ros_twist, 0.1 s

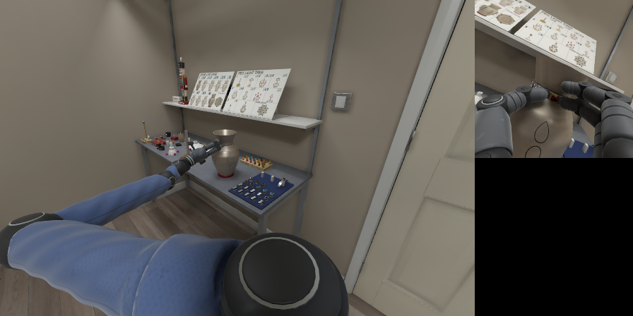R 489 -991 969, -42 -87 27, -79 50 37, 21, tips 0 -22 159, 15 20 160, -15 21 160. Base. Head -72 22. Camera 85 -94 1285, 28 -88 -39, -95 -31 0

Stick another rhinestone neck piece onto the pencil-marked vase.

twist: {linear: {x: 0.001, y: 0.018, z: -0.014}, angular: {x: 0.00, y: 0.00, z: 0.00}}
gripper: {position: 0.021}
thumb: {thumb_x: 0.000, thumb_y: 0.000, thumb_z: 0.000}
index: {index_x: 0.000, index_y: 0.000, index_z: 0.000}
middle: {middle_x: 0.000, middle_y: 0.000, middle_z: 0.000}
cmd_vel: {linear: {x: 0.000, y: 0.000}, angular: {z: 0.00}}
head: {pan: 0.00, tilt: 0.00}
